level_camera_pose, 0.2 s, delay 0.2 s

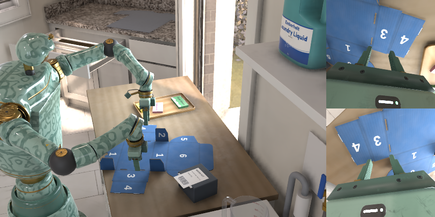R -134 972 1273, 2 98 19, 9 -19 98, 50. L -112 971 1600, 0 98 -20, 8 20 98, 50. Base. Camera 1057, -2 49 87, 100 3 0
R467743568502598519509481598050 L472743650500598480508520598050 B500500500

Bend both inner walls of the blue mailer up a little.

R457751551500600509509491599050 L466751669500600490508510599050
